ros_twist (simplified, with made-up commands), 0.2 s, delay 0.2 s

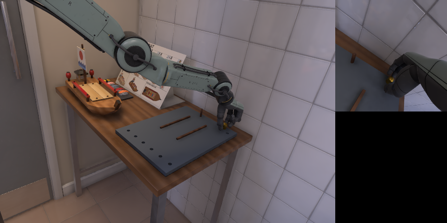R 839 49 879, 5 2 -100, 95 30 5, 32, tips 19 30 149, 30 82 150, 9 82 150, -13 48 79. Base. Camera 230 -644 1372, 38 80 -46, 92 -37 10

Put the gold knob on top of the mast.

twist: {linear: {x: 0.000, y: 0.000, z: 0.000}, angular: {x: 0.00, y: 0.00, z: 0.00}}
gripper: {position: 0.022}
thumb: {thumb_x: 0.000, thumb_y: 0.025, thumb_z: 0.000}
index: {index_x: 0.000, index_y: -0.020, index_z: 0.000}
middle: {middle_x: 0.000, middle_y: -0.021, middle_z: 0.000}
ring: {ring_x: 0.000, ring_y: 0.000, ring_z: 0.000}
cmd_vel: {linear: {x: 0.000, y: 0.000}, angular: {z: 0.00}}
